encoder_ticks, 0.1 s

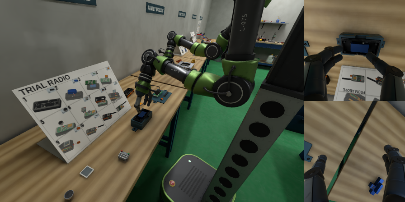R joints 4 19 83 31 -113 36, 612 -185 138, 38 12 -92, 75 -62 23, 126, tips 0 -75 146, 12 74 147, -12 74 147. L joints 2 -18 117 -35 -102 -84, 342 282 88, 6 -8 -99, -25 96 -10, 53, tips 0 36 146, 12 -35 147, -12 -35 147. Torso joints 779. Base. Camera -66 687 478, 56 -64 -52, -73 -68 6
2092,2263,2990,2399,761,2459,126,0,-75,146,12,74,147,-12,74,147,2076,1842,3378,1650,887,1095,53,0,36,146,12,-35,147,-12,-35,147,779,0,0,2048

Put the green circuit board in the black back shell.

2092,2262,2991,2399,761,2459,126,0,-75,146,12,74,147,-12,74,147,1925,1793,3422,1597,964,1189,53,0,35,146,12,-34,147,-12,-34,147,779,0,0,2048
